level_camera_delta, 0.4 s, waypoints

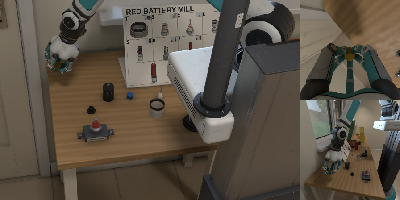R -248 1031 1272, -31 94 17, 7 20 -98, 23, tips 0 -20 146, 18 -6 146, 11 15 146, -11 16 146, -19 -6 146. Base. Camera 1149, 6 68 73, 100 -8 0

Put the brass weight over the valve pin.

R604490389487522501485t500508495i487505493m493490494r508489493l513503494 B500500500
